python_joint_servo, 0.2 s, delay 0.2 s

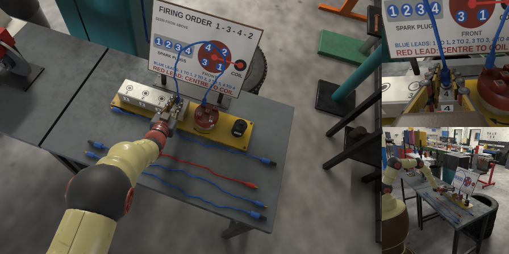R joints -13 31 54 67 12 -45 -5, 862 145 113, 96 6 -28, 6 -100 -2, 19. Torso joints 253. Base. Camera 323 -82 993, 46 13 -88, 39 -92 7
arm.servo_j([-0.218, 0.537, 0.938, 1.162, 0.204, -0.790, -0.085])
arm.gripper.move(0.019)
torso.move(0.253)
base.move(0.000, 0.000, 0.000)

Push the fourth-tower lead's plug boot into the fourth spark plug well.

arm.servo_j([-0.219, 0.573, 0.937, 1.146, 0.206, -0.774, -0.082])
arm.gripper.move(0.000)
